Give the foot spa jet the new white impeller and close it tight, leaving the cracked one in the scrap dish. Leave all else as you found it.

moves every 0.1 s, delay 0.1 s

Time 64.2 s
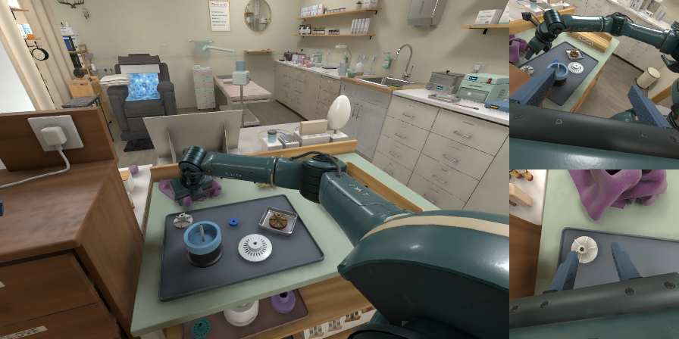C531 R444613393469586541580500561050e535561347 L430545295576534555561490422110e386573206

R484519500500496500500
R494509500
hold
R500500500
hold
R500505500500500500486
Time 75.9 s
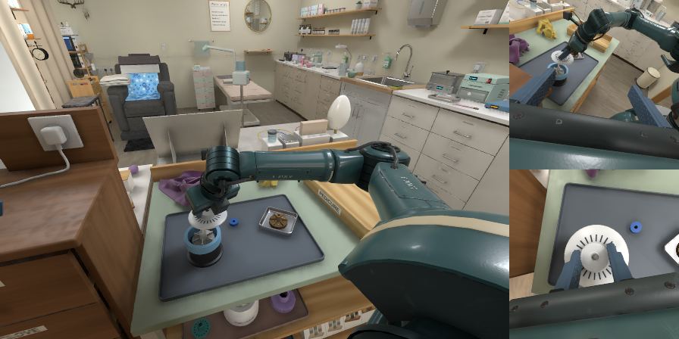C531 R466597363467585540577500563038e561554346 L430545295576534555561490422110e386573206

R492512499
hold
hold
R500500500
hold
R500503500
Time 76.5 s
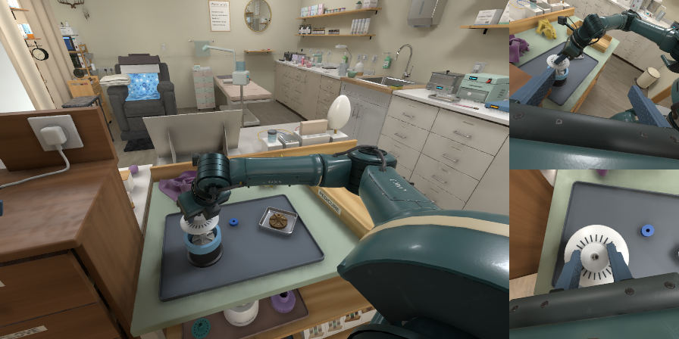C531 R463601363466585539576501565038e557556346 L430545295576534555561490422110e386573206

R501508500
R501511501
R501511501
R500510500
R500509499
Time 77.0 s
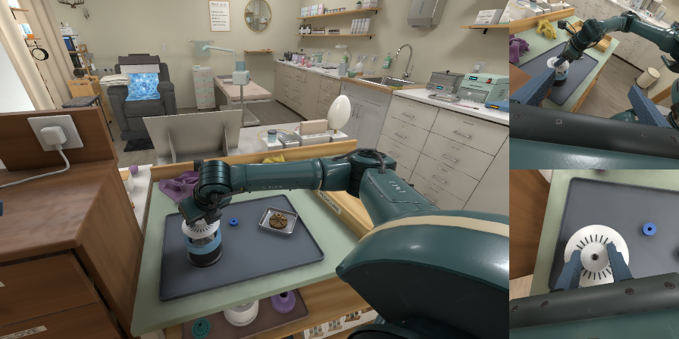C531 R463605363466585539576501565038e557558346 L430545295576534555561490422110e386573206

R500507500
hold
hold
hold
R500508500
R500516500
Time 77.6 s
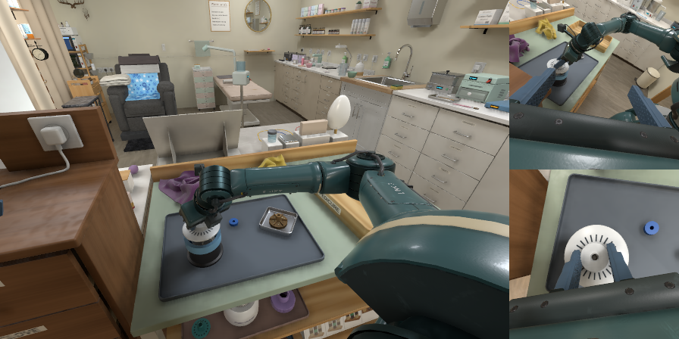C531 R463607363466585539576501565038e557559346 L430545295576534555561490422110e386573206

R500518500
R500512500
R500506500
hold
R500503500500500500500
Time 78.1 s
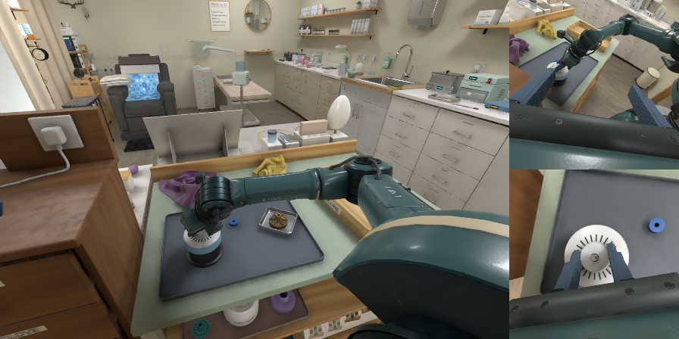C531 R463613363466585540576500565038e557561345 L430545295576534555561490422110e386573206

hold
hold
R500503500499500500526
hold
hold
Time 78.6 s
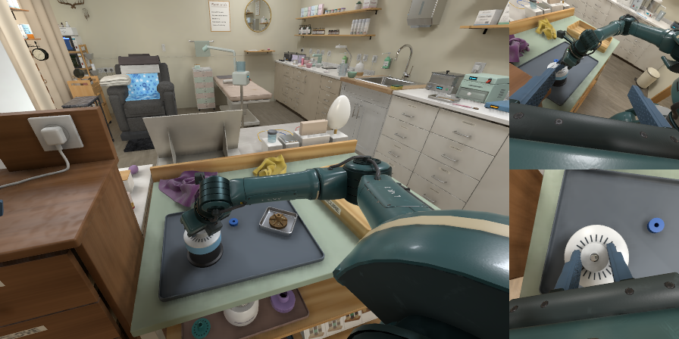C531 R463613363466585540576500565038e556561346 L430545295576534555561490422110e386573206

hold
R499502499
hold
R500500499
R500489499
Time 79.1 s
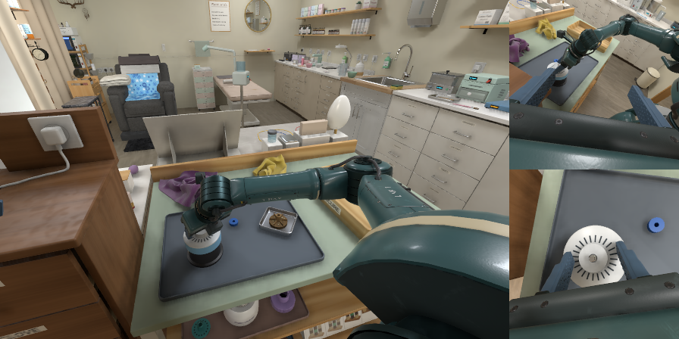C531 R463613363466585539576500565064e557561345 L430545295576534555561490422110e386573206

R500477500500499500500
R500471502500494498500
R502476503499488495500
R505481509499485493500
R509487513498484492500e506486501
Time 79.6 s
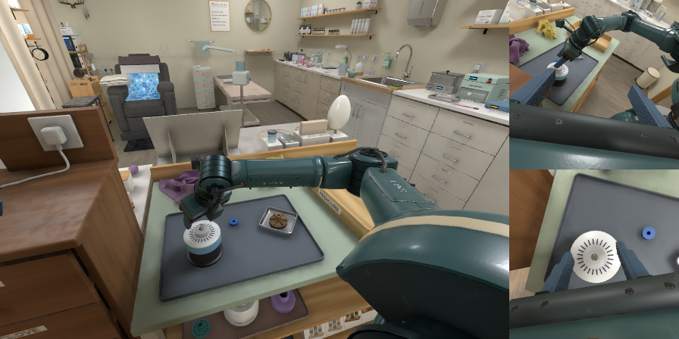C531 R463603364466587535568497573064e557557346 L430545295576534555561490422110e386573206

R511493516498483492500e507489500
R511498518498482493486e505492500
R512502519498483493500
R512505518498483492500
R512507517498483492500
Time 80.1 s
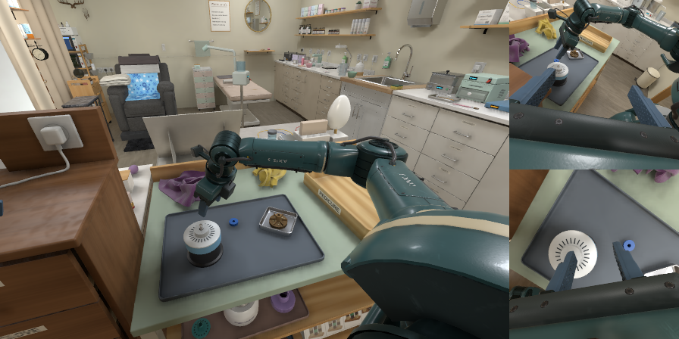C531 R469601373470593522542492590051e560552346 L430545295576534555561490422110e386573206

R512509517498483493500
R512510517499483493500
R511512516499482492500
R510514515499482492500
R510515514498483492500
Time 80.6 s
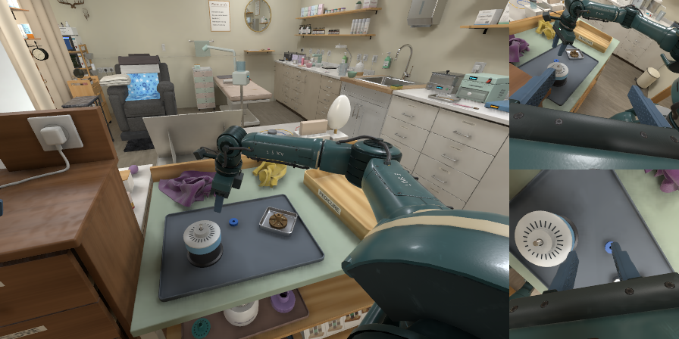C531 R475606382478597511510491599050e558552347 L430545295576534555561490422110e386573206

R511516514498483492500
R510517513498483493500
R509519511499483493500
R508520509499483492500
R507521507499483492500
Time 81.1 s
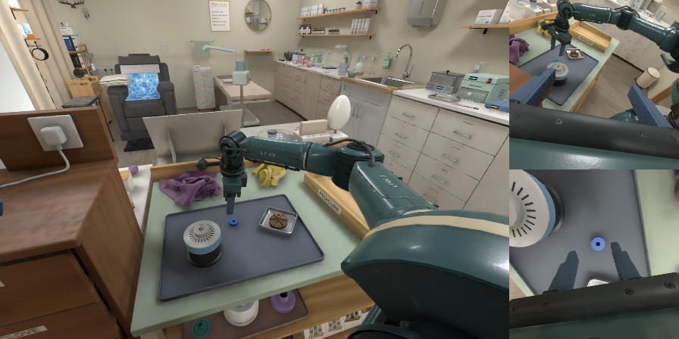C531 R480615388489599503479494598050e551554348 L430545295576534555561490422110e386573206

R505521506498484493500
R503518503499487494500
R502513501499490496500
R501507500500494498500
R500503500500498499500
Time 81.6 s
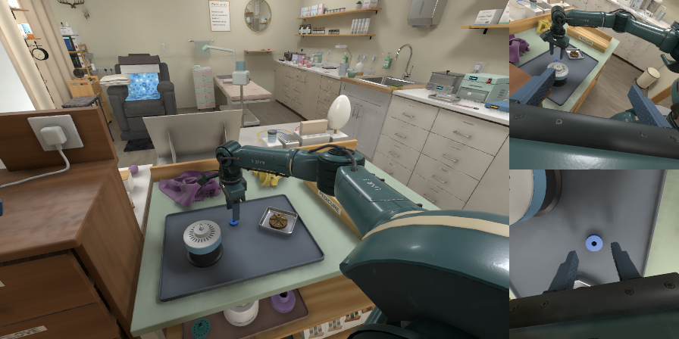C531 R482624390499600500456500590050e543557348 L430545295576534555561490422110e386573206

hold
hold
R501508501500500500496
R501516500
R501520500
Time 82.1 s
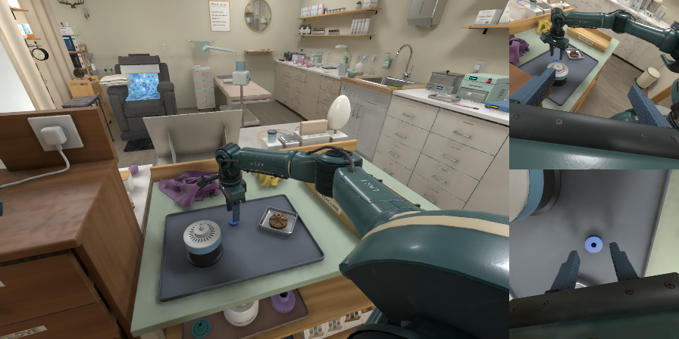C531 R482626391500600500455500589046e542558348 L430545295576534555561490422110e386573206

R500518500
R500516500
R500512500
R500507500
hold
